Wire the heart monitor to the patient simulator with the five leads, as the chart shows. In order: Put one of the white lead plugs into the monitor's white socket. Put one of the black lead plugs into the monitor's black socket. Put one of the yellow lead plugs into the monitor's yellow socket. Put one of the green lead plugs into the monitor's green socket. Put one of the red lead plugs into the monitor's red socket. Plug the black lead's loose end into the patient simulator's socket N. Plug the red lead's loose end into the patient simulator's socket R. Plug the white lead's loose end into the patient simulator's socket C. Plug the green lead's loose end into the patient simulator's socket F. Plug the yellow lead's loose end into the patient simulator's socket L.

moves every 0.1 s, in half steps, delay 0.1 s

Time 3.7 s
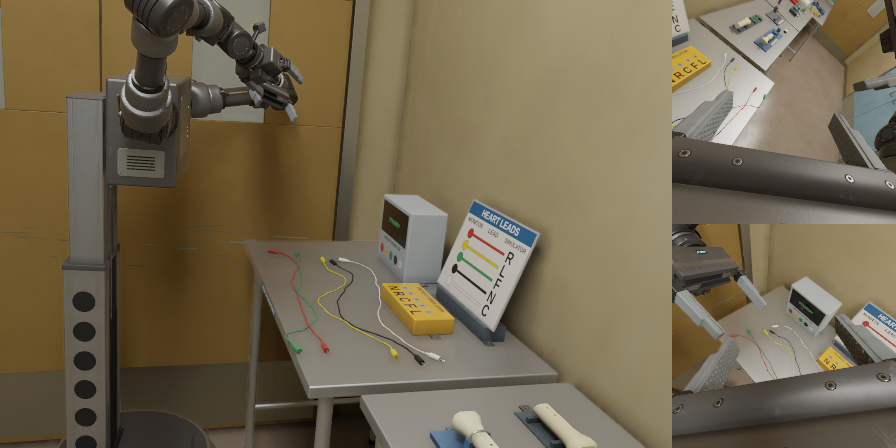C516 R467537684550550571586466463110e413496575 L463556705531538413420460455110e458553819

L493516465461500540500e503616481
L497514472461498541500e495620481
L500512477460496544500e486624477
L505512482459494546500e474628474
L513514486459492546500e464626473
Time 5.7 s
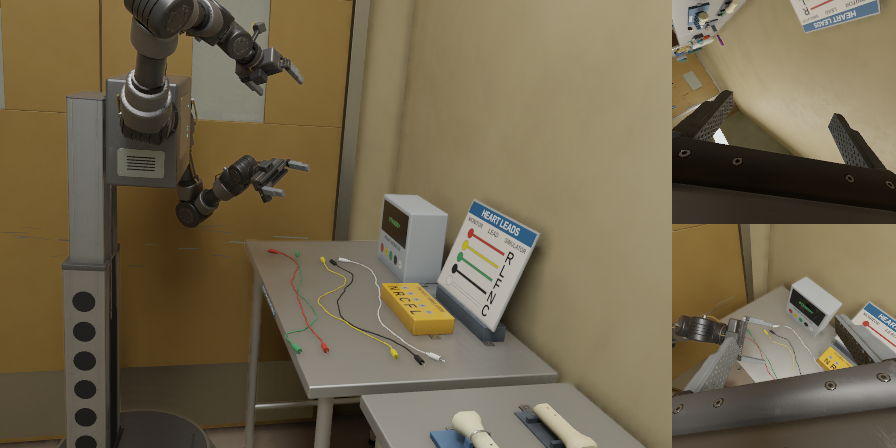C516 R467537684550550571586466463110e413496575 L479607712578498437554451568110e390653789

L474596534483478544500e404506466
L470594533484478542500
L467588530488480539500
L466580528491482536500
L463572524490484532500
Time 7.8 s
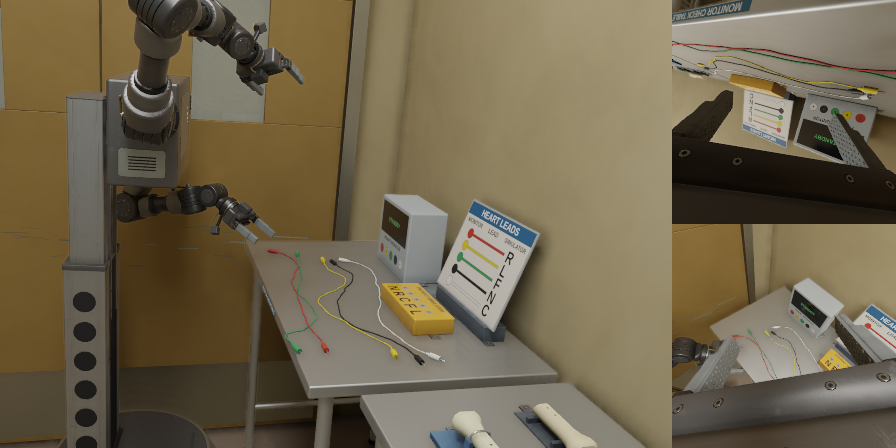C516 R467537686548550572587466465110e417496576 L458655731581548466535509593110e343650775

R501500504 L499500502500498500500 B500500551
B500500560
L501500502 B500500566
R501500502 B500500571
B500500575
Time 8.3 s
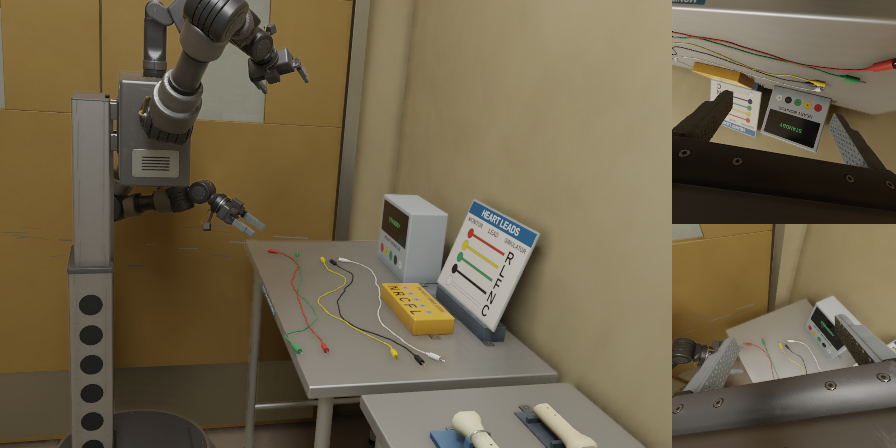C516 R468537707533550580593466483110e441496589 L451655750586548483514509599110e329650768

B500500578
B500500578
B500500576
B500500574
B500500569
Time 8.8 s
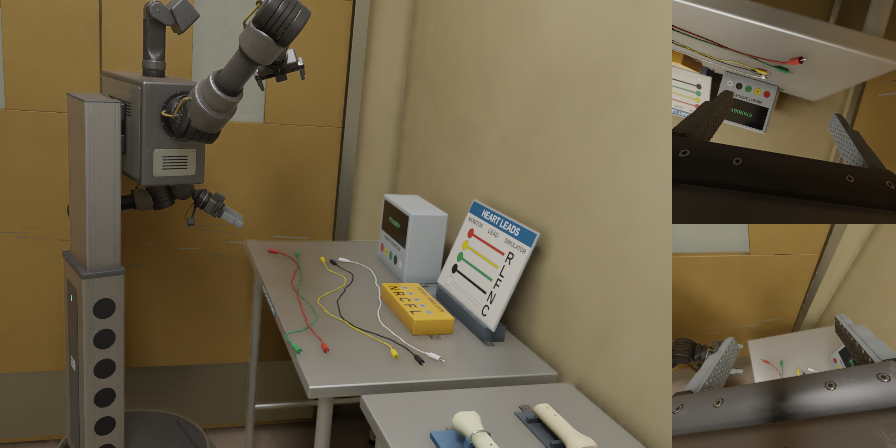C516 R463537737508550586594466511110e471496616 L434655772587548509485509599110e312650755

B500500562
B500500555
B500500547
B500500537
B500500526
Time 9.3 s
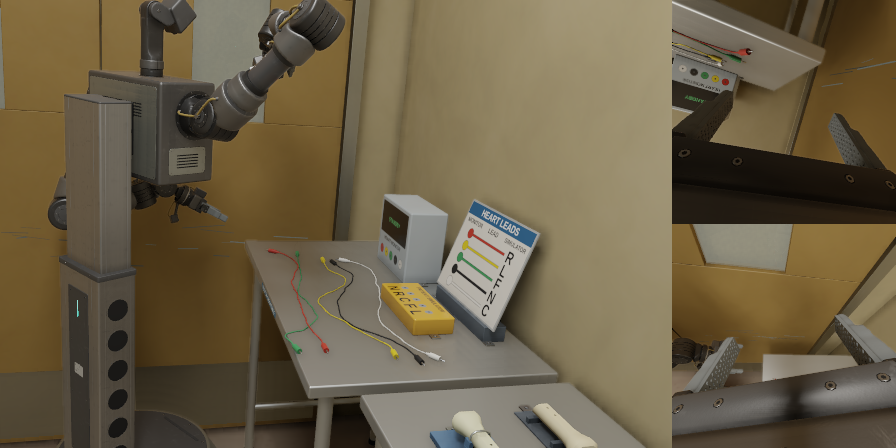C516 R452537759487550586588466533110e490496645 L415655786583548530462509592110e301650739

R501500498 L501500498 B500500515
R501500496
hold
hold
L500500500
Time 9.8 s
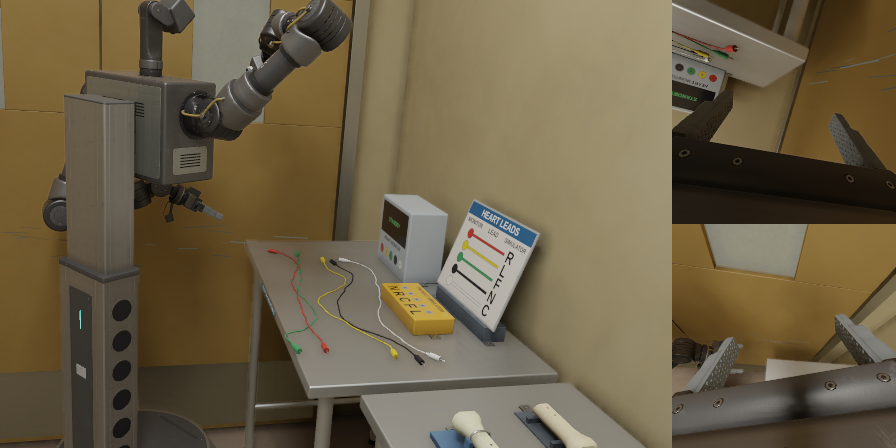C516 R450537762484550585587466536110e492496648 L412655788581548533458509590110e300650737

hold
hold
hold
hold
hold
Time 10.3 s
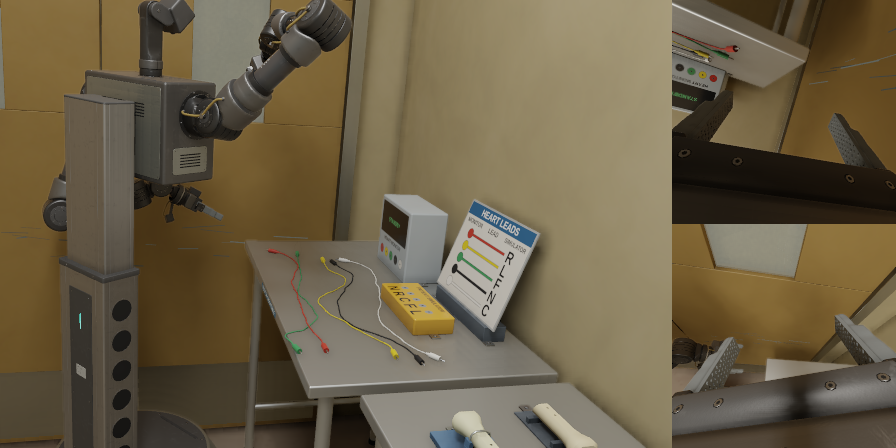C516 R450537762484550585587466536110e492496648 L412655788581548533458509590110e300650737

R503500503501502502500
R506500509499504504500
R512498513496506509500e510504514
R517498518496508516500e518510520
R523500525497512519500e521512523
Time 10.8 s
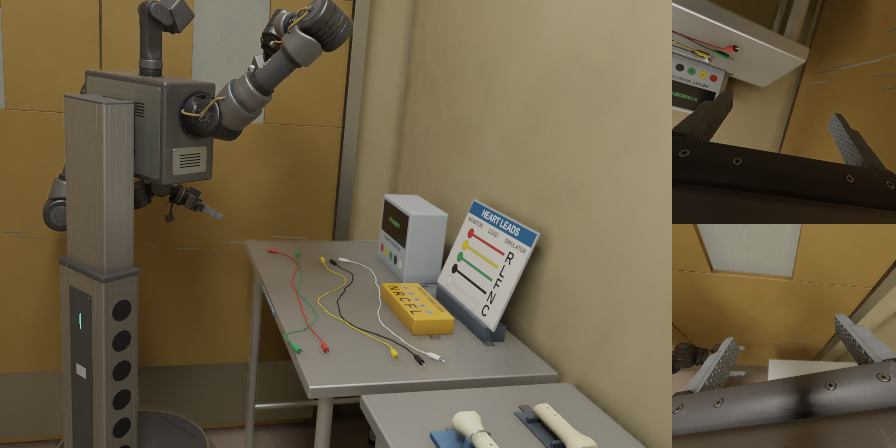C516 R452537764484550585590471534110e493496649 L412655788581548533458509590110e300650737

R531502531496516522500e522514529
R537502536493520527500e528518534
R542506540492522531500e531524539
R547512543491524536500e534528541
R556518545490528540500e537534544
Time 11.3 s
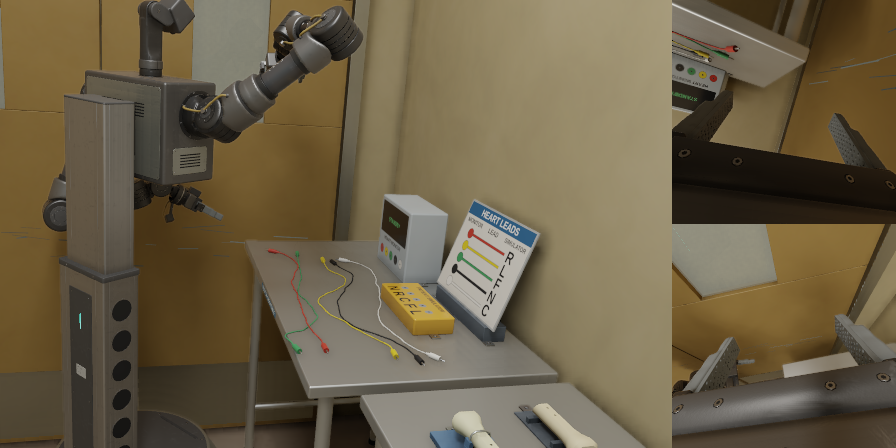C516 R461538773486551585598497518110e500501658 L412655788581548533458509590110e300650737

R562524545489532542500e539540545
R568534546487534545500e539546545
R574544544486536547500e537552546
R577554541484540550500e537558544
R580564536483542552500e534564543
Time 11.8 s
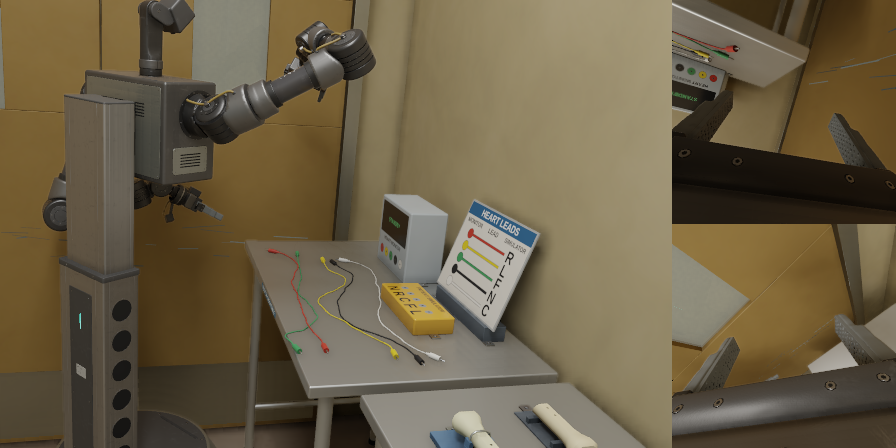C516 R480547786489556582591539485110e510513670 L412655788581548533458509590110e300649737

R583576530481544553500e533570539
R583588523479548553500e530574535
R583600515477550554500e527578532
R580610505475550554500e523578525
R575618494475550552500e520582520
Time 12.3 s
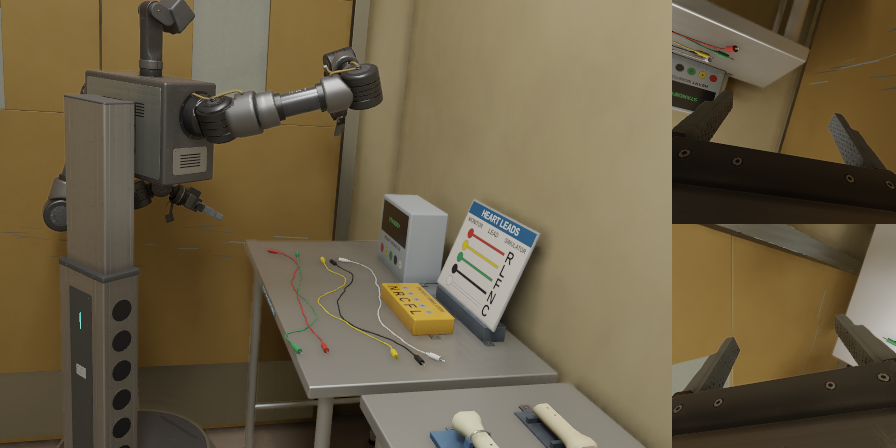C516 R502571792492567574545568443110e519532680 L412655788581548533458509590110e300650737

R570624483474550550500e516584514
R564628475474552548500e513584509
R555628465473552545500e507576504
R546628456470548543500e507574502
R538622450472546541500e501568498
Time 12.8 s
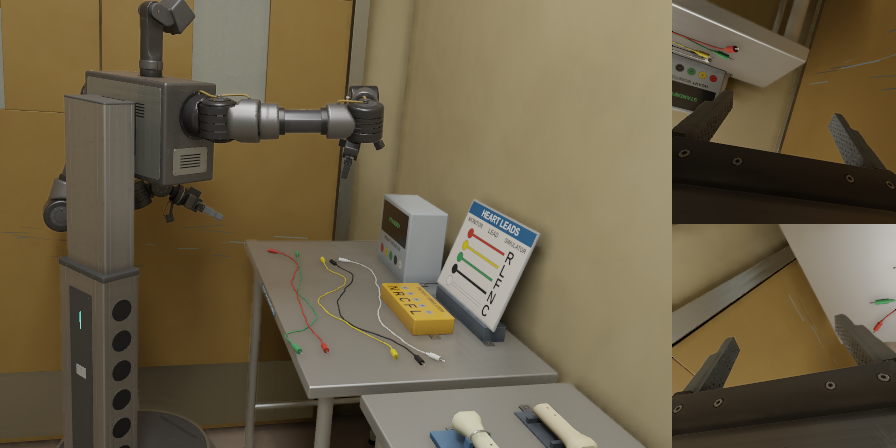C516 R520606785489580559479556420110e523554683 L412655788581548533458509590110e300650737

R529616447473544536500e498566494
R521610440474542534500e497566490
R515598442475538530500e495554489
R512588443476536525500e495546489
R506576447479530522500e495540489
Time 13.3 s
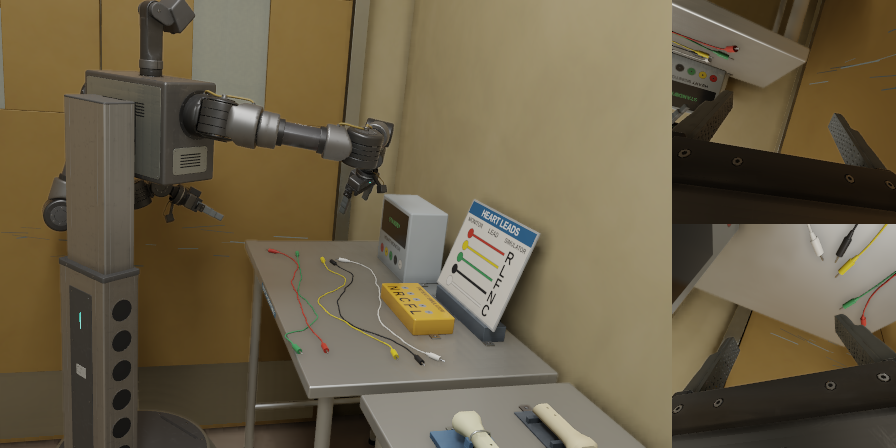C516 R527638768481588543432519429110e522574681 L412655788581548533458509591110e300650737

R503564451482526519500e495534489
R500550461485520514500e496526493
R498538469489516511500e497522495
R499526480491510506500
R499514490495506503500
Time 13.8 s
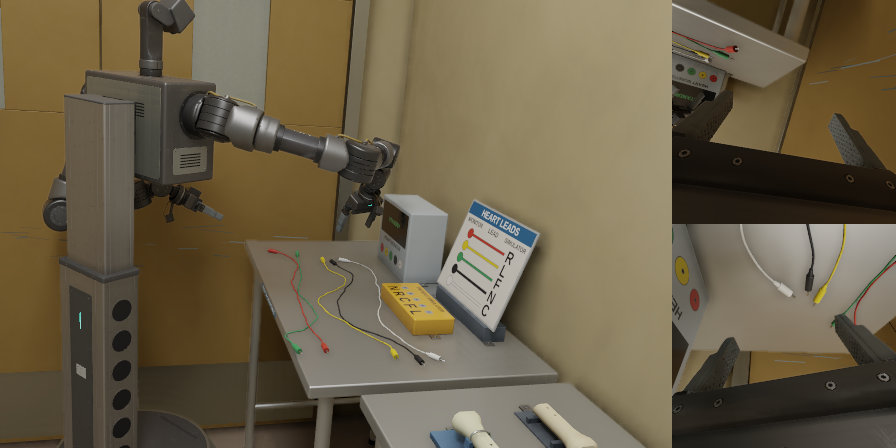C516 R527651758476590535419501442110e521581679 L412655788581548533458509590110e300650737

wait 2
R500498500
hold
R500502500500498500460
R499508502500492500460
R500518506500484500500e499496521
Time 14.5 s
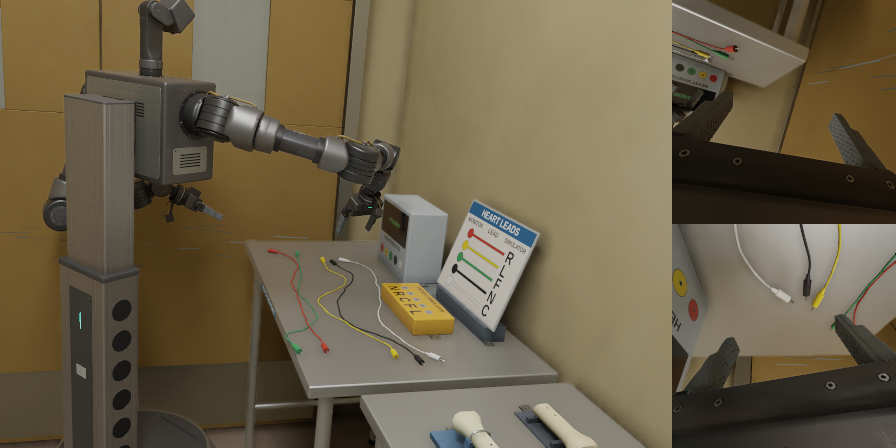C516 R527652758475591534419500441106e521582680 L412655788581548533458509590110e300650737

R500530508500476500500e499494535
R499540511500472500500e498494546
R499544513500470500500
R501542510499470498500
R500532508499476498500
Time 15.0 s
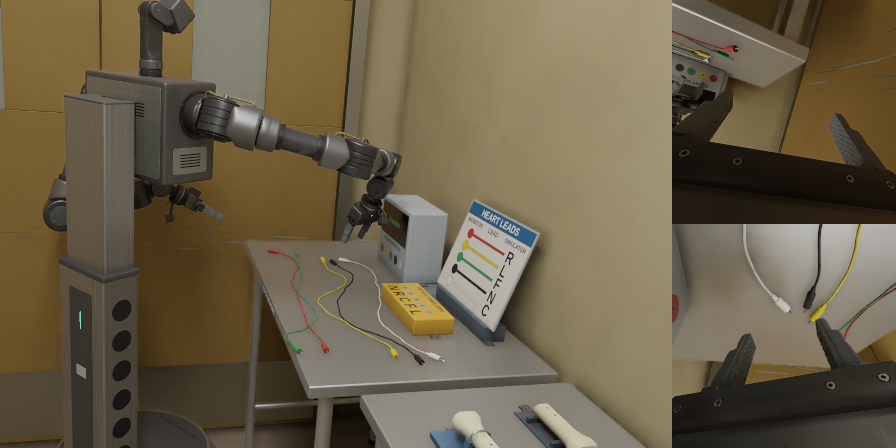C516 R527660760468590528433500425070e520581689 L412655788581548533458509590110e300650737

R499518504500486500500
R499508502500494500500
hold
R500498500500500500463
hold
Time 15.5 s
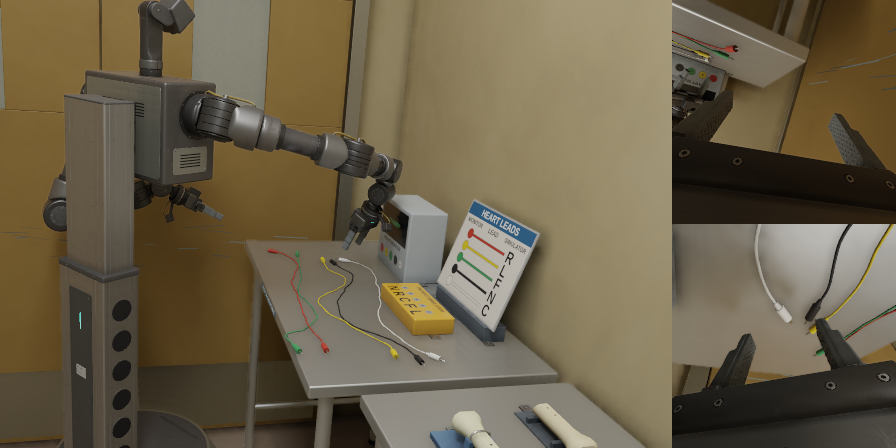C516 R527665762465591524443500418070e519582697 L412655788581548533458509590110e300650737

R500500500
hold
hold
hold
R496506501
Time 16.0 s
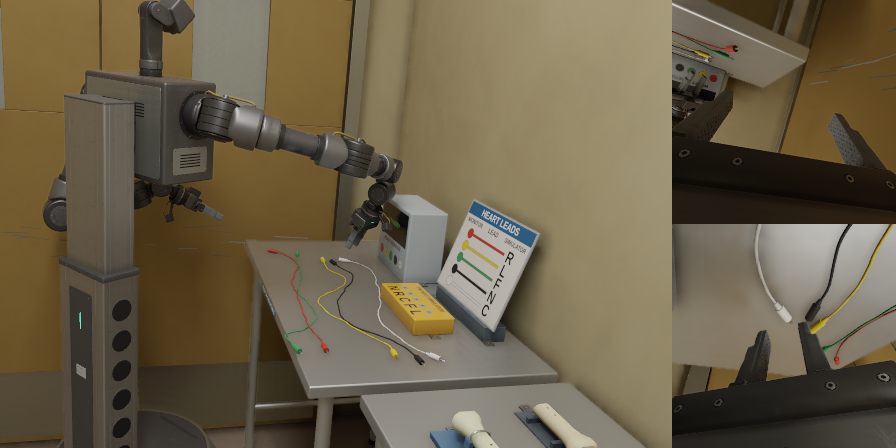C516 R527665762465591524443500418033e519582697 L412655788581548533458509590110e300650737

R495512503
R491522506
R488532508
R484540509
R484542510
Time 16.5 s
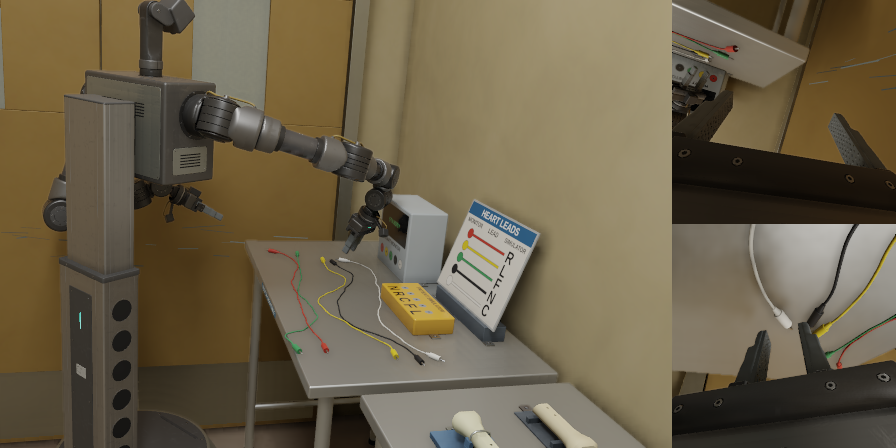C516 R524672763465591524443500418033e517586699 L412655788581548533458509590110e300650737

R486540510
R488534508501498498500
R489526505
R493516504500500500500
R499508502
